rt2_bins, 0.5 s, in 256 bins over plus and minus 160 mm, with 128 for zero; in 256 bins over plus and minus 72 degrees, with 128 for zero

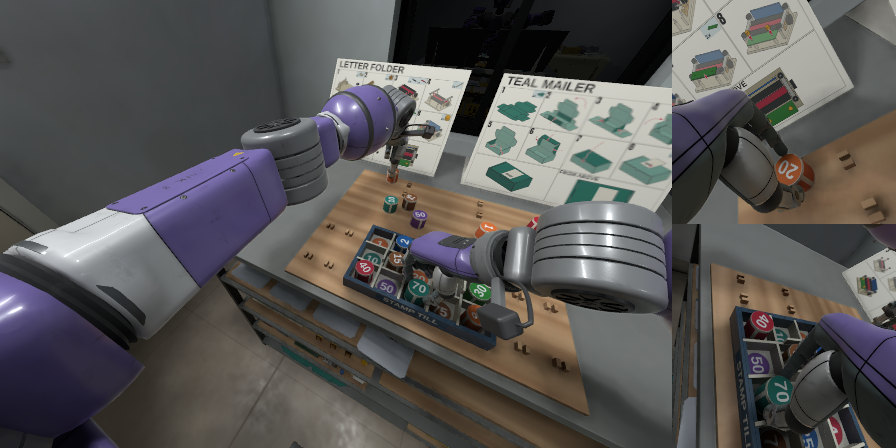R 414 -2 61, 0 0 -100, 58 81 0, 17, tips 16 25 124, 15 68 125, 7 45 63, -10 43 56. L 778 145 49, 0 0 -100, -100 -7 0, 22, tips 15 -21 124, 15 -72 125, 6 -44 74, -10 -40 66. Base. Camera 178 37 398, 64 32 -70, 45 -89 0

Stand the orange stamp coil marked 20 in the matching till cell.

0 128 128 123 128 128 128 250 128 128 128 128 128 128 128 128 128 128 128 128 128 128 126 128 128 128 246 129 122 127 129 136 127 128 128 126 128 128 127 128 128 128
